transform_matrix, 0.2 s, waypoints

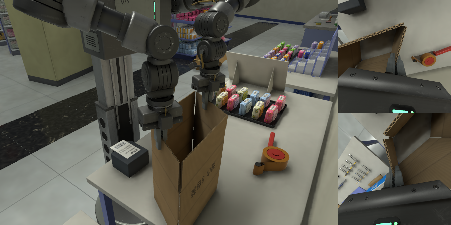R 529 -257 1084, 0 0 -100, 34 94 0, 3. L 478 21 1084, 0 0 -100, 34 94 0, 3. Base. Camera 931 -617 1494, -62 61 -49, 70 72 0
right matrix: -0.940 0.341 -0.002 0.529 0.341 0.940 -0.004 -0.257 0.000 -0.005 -1.000 1.084; gripper: 0.003
left matrix: -0.940 0.342 -0.001 0.478 0.342 0.940 0.003 0.021 0.002 0.003 -1.000 1.084; gripper: 0.003
base: 0.000 0.000 0.000

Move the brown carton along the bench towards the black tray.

right matrix: -0.940 0.341 -0.001 0.530 0.341 0.940 -0.005 -0.256 -0.001 -0.005 -1.000 1.116; gripper: 0.000
left matrix: -0.939 0.343 0.002 0.478 0.343 0.939 0.002 0.021 -0.001 0.003 -1.000 1.116; gripper: 0.000
